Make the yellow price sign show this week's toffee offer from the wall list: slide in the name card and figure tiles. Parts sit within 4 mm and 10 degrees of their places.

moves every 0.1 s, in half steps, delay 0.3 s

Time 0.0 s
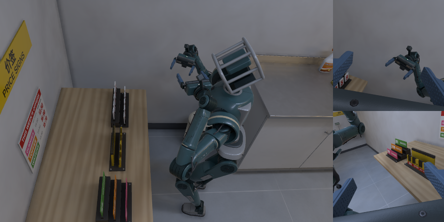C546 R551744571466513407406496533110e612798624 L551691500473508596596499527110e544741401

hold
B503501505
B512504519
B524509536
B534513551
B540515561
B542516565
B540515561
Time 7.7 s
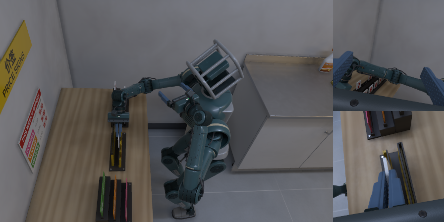C546 R471784463505581442400500491004e500768555 L528691471444508583583499556110e552741375

hold
R500500500
hold
hold
R502504502500498500500
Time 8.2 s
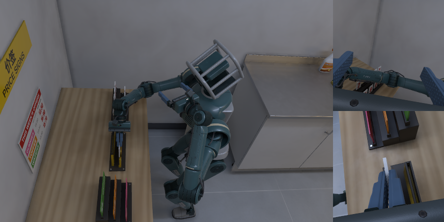C546 R472786456505581441400500492004e501769551 L528691471444508583583499556110e552741375

R503508504500498502500
R503510504
R500510502
R500512500
R500512500
R500516502
R498524502
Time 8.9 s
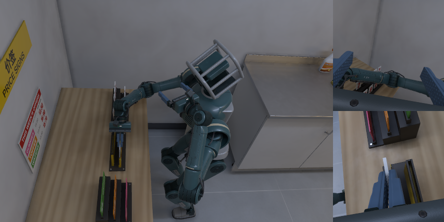C546 R473789456505581442400499491004e501770552 L528691471444508583583499556110e552741375

R498534500
R500538500
R500538500
R500534500
R500526500
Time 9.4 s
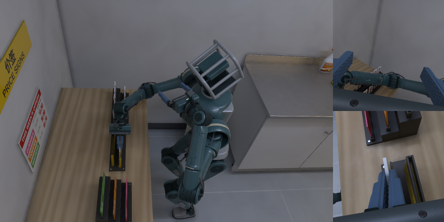C546 R473795456505581442400499491004e502774553 L528691471444508583583499556110e552741375

R500516500
R500508500
hold
hold
R500502500502500500518
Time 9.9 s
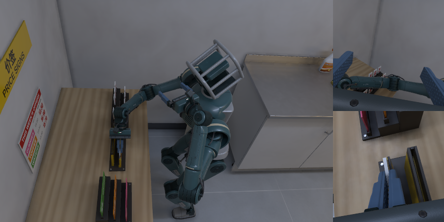C546 R473802456505581441400499491004e504776553 L528691471444508583583499556110e552741375

hold
hold
R500500500
hold
hold
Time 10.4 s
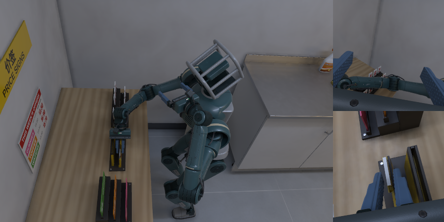C546 R473802456505581442400499491022e503776553 L528691471444508583583499556110e552741375

R499476508
R497452521
R492442550e492486536
R485448580
R482462600
R481476607
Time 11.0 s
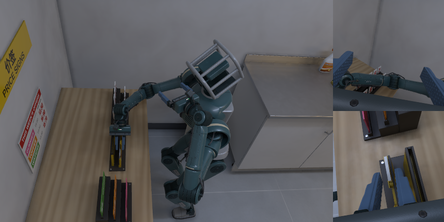C546 R472794462505581442400499491022e502774557 L528691471444508583583499556110e552741375

R481490607
R482496609
R482498609
R481498607
R479500607
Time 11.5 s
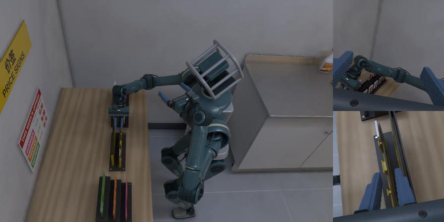C546 R467788490505581442400499491022e504773579 L528691471444508583583499556110e552741375

R480500609e528500558
R481498607
R482500609
R482500609
R480500611
